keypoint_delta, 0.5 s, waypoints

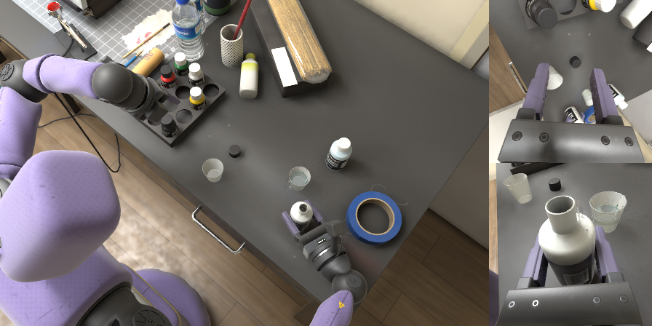R 113 868 275, -49 14 86, 87 1 49, 43. L -157 755 455, 30 91 29, 74 -41 53, 42. Camera 920, 0 91 41, 100 0 0

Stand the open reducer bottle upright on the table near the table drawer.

R502506501503502501493501496 L500500500499500500499500500
